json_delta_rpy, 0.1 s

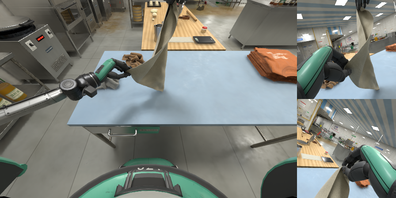R 556 -77 1260, 61 -29 -74, 57 -49 66, 0, tips 16 45 121, 21 57 125, 4 55 124, -13 53 122, -27 56 109. L 486 94 1031, 41 -69 -60, -68 21 -70, 0, tips 16 -42 123, 21 -55 125, 4 -50 126, -13 -47 122, -28 -50 109. Base. Head 0 48. Camera 117 0 1323, 60 0 -80, 0 -100 0

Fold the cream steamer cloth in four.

{"right": {"position": {"x": 0.4, "y": -1.2, "z": -2.2}}, "left": {"position": {"x": 2.3, "y": 2.6, "z": 0.2}, "rotation": {"roll": 1.6, "pitch": -1.2, "yaw": -2.5}}}
